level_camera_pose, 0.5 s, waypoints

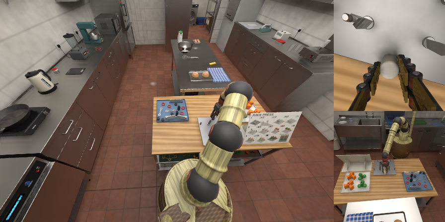R 476 909 655, 0 100 0, -94 0 -35, 33. Base. Camera 1793, 0 78 62, 100 0 0
R619727414500600500406500465033 B500500500

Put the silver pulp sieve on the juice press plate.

R619726413500600500406500465046
